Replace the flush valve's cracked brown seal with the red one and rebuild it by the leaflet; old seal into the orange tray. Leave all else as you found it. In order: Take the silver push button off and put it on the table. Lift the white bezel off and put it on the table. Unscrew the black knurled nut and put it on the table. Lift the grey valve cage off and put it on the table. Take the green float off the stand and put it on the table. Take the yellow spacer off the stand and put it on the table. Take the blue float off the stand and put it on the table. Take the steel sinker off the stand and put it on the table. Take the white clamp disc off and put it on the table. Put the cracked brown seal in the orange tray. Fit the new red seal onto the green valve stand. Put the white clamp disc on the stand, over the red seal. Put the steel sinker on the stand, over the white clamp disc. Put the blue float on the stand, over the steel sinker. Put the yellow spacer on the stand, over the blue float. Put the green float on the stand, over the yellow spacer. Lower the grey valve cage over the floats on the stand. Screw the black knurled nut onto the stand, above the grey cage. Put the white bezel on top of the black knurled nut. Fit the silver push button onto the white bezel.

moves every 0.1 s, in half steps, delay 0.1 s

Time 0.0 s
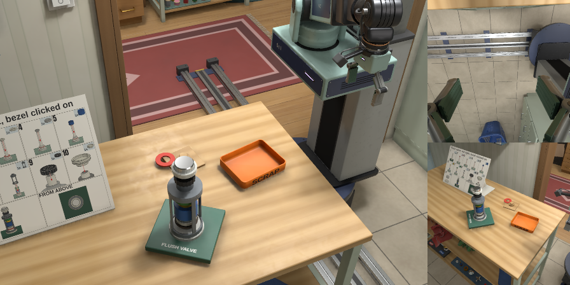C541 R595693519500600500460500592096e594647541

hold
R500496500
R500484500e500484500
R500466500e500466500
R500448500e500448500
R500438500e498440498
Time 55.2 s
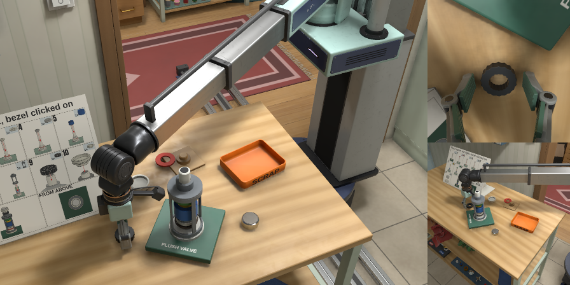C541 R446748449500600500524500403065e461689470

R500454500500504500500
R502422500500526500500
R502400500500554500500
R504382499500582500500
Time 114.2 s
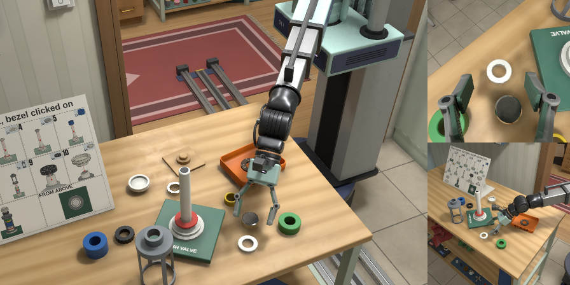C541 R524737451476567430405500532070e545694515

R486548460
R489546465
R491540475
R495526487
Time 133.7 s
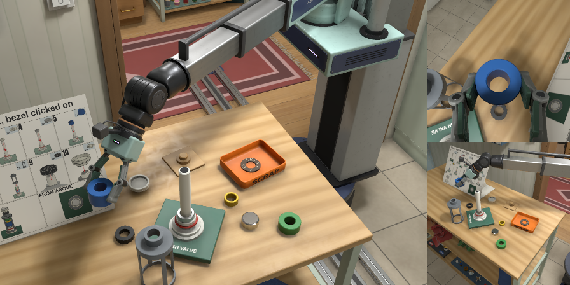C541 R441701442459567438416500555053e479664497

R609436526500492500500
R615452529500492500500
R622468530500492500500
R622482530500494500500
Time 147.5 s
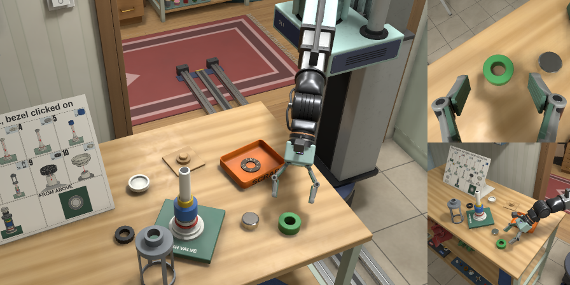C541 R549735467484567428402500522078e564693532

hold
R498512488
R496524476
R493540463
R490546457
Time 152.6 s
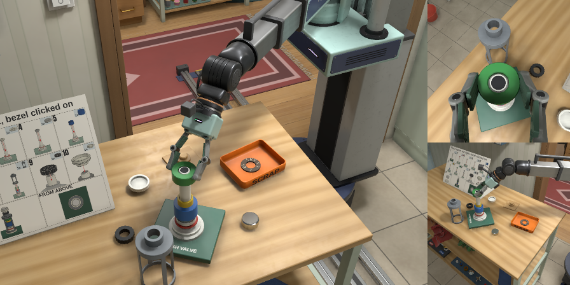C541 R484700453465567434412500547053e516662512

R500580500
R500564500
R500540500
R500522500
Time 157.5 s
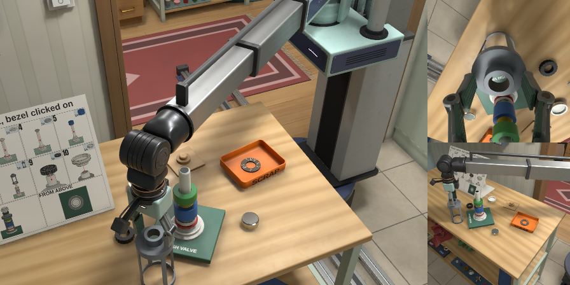C541 R469713420500600500412500547062e480658442

R500502500502500500468
R500500500
hold
hold
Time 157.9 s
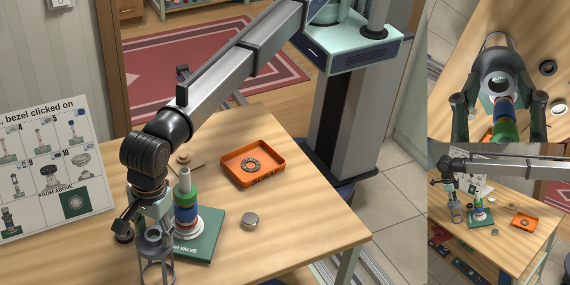C541 R469713420500600500412500547042e480658442

hold
hold
R500488500
R500468500
R500440500
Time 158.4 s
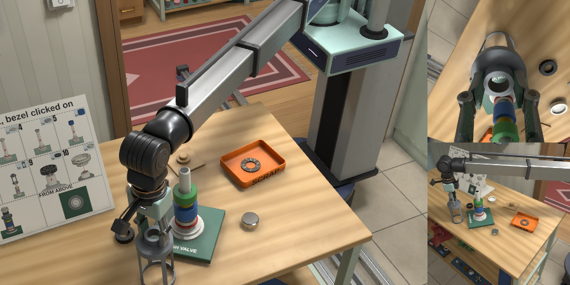C541 R469713420500600500412500547038e480657442

R500412500
R500390502
R503378506
R504374509
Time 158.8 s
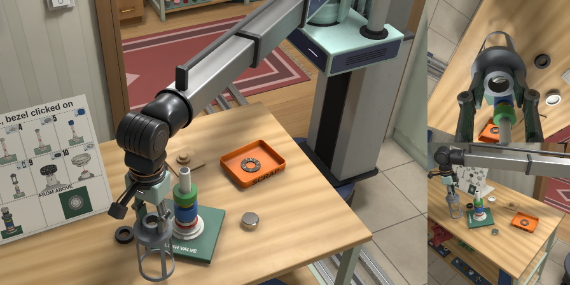C541 R469702420500600500412500547038e480646442

R507374515
R510376522
R514376532
R520382543
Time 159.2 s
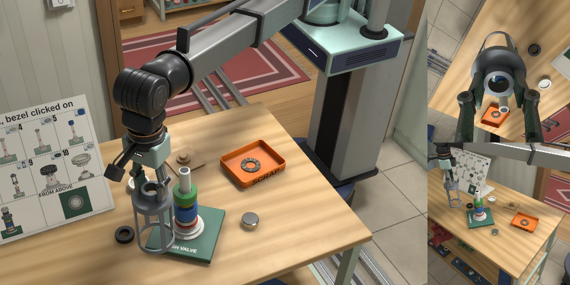C541 R470680422500600500412500547038e481626444

R527390556500502500500
R534406573
R541426590
R545454599
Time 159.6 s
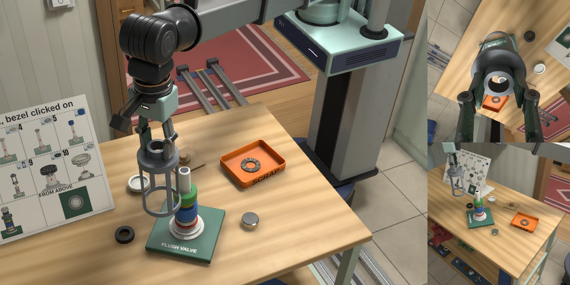C541 R474658431500600500412500548038e485608453

R548480603
R541504588
R530522562
R516526534
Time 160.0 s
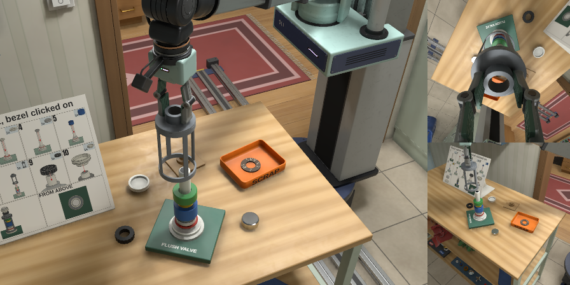C541 R482653448500600500412500548038e493604469

hold
R503508504
hold
hold
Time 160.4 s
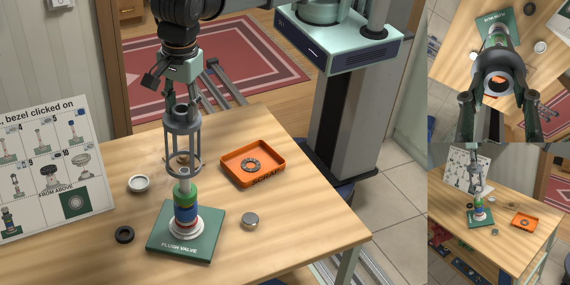C541 R484656453500600500412500548038e495607473

R500522500
R500548500
R500580500
R500600500
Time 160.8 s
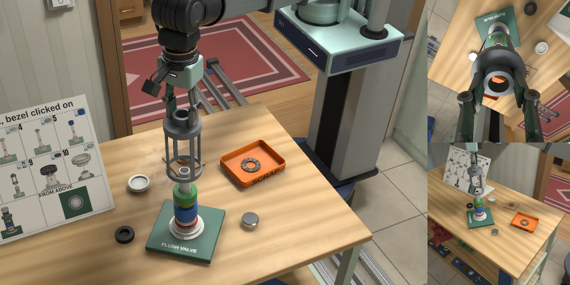C541 R484661453500600500412500548038e495610474

R500612500
R500616500
R500608500
R500594502
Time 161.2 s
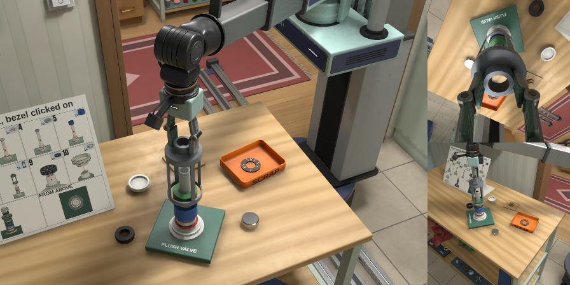C541 R484680453500600500412500548038e495627474

R500572500
R500554500
R500546500
R500546500
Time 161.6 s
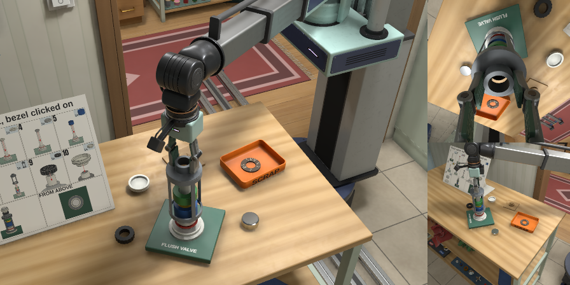C541 R484693453500600500412500548038e495640474

R500550500
R500552500
R500546500
R500536500
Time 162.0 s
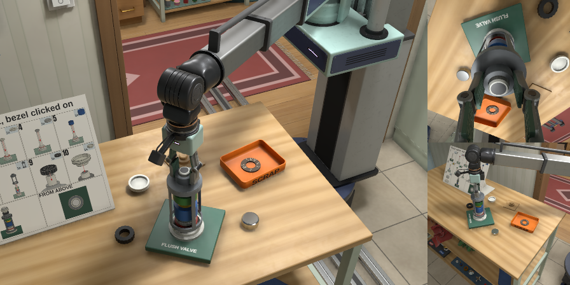C541 R484702453500600500412500548038e496647474

R500526500
hold
R500506502
hold
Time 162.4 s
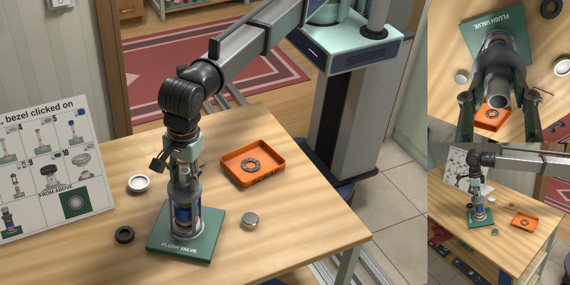C541 R484706453500600500412500548038e496652474

hold
R500502500500500500520
hold
hold
hold
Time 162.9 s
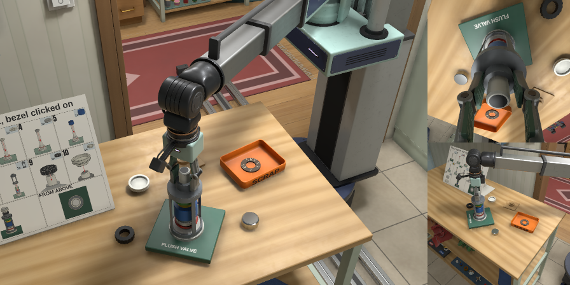C541 R484706453500600500412500548038e496652475

hold
hold
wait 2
R500478500
R500452500500500500512
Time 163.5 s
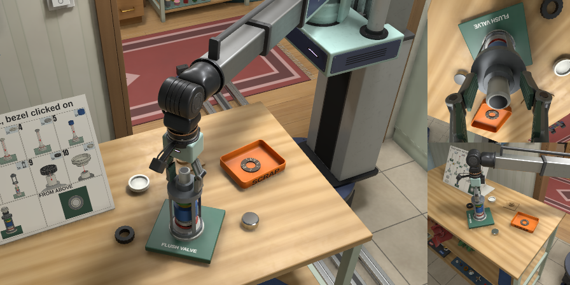C541 R484706453500600500412500548058e496652475

R496424499
R486412499500494500500
R453430497500464500500
R419460493500428500500
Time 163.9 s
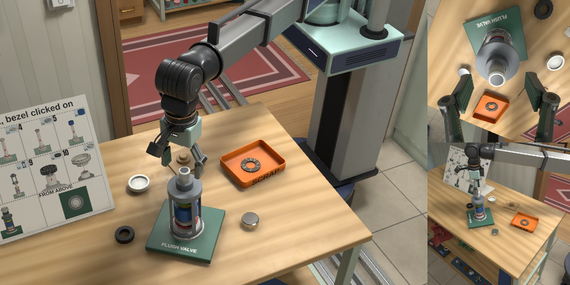C541 R483695453500600500412500547070e495642474

R392498490500400500500
R382526490500384500500
R386554491500378500500
R397576491500376500500
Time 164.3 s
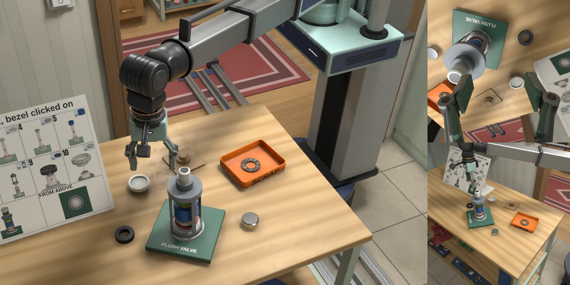C541 R465693451500600500401500489070e480639472

R415600492500376502500
R432612495500374502500
R453622497498374500500
R465626498498376500500
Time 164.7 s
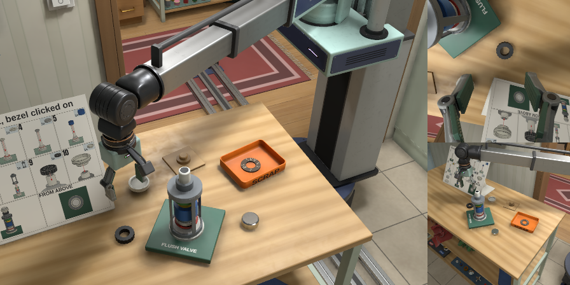C541 R450710450500600500435500424070e465653470

R477626498500380500500
R487620498500388502500
R494598499500406502500
R498572500498430500500
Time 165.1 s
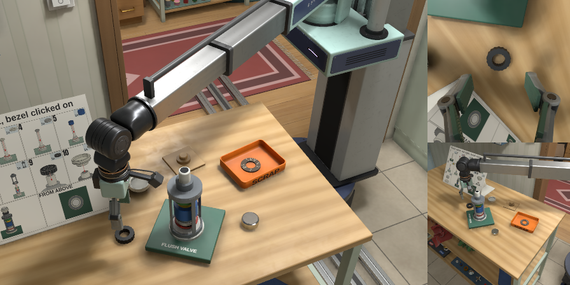C541 R446732449500600500500500400070e461673469

R500542500500458500500
hold
R500506500500494500500
hold
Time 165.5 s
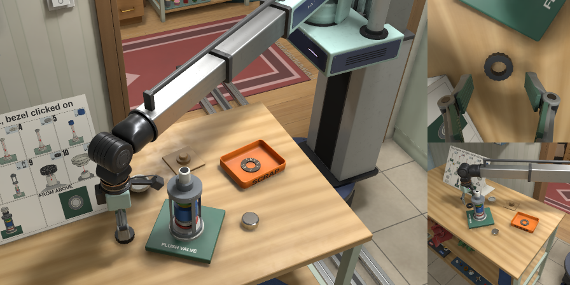C541 R446739449500600500524500403070e461681469

hold
hold
R500518500
R500536500
R500548500
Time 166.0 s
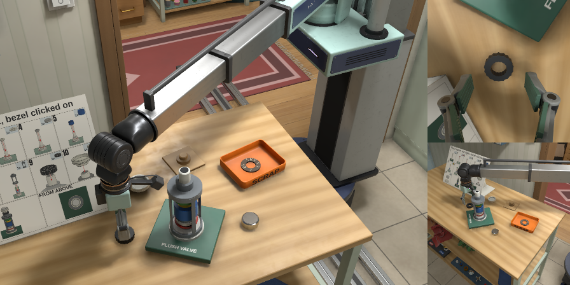C541 R446740449500600500524500403070e461682469

R500544500
R500530500
R500518500
hold
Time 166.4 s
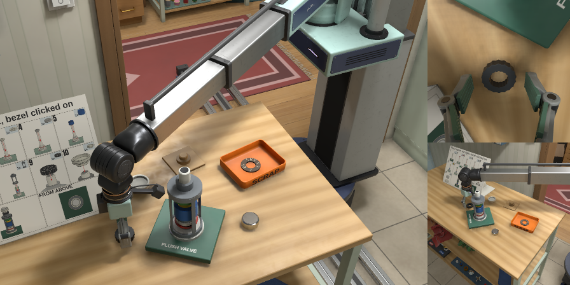C541 R446746449500600500524500403070e461688469

hold
R500500500500500500465
hold
hold
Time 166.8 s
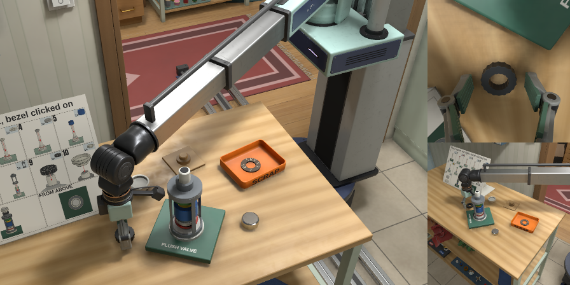C541 R446748449500600500524500403070e461689469

hold
hold
hold
R500496500
R500478500
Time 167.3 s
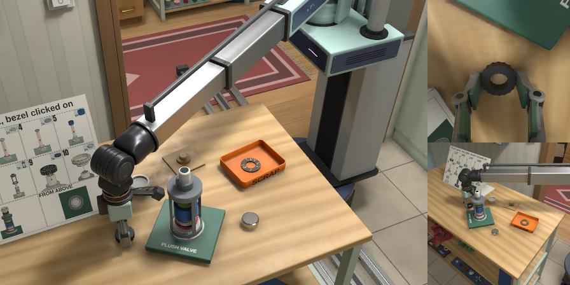C541 R446748449500600500524500403047e461689469

R500454500500498500500
R502424500500492500500
R502402500500486500500
R504384501500480500500
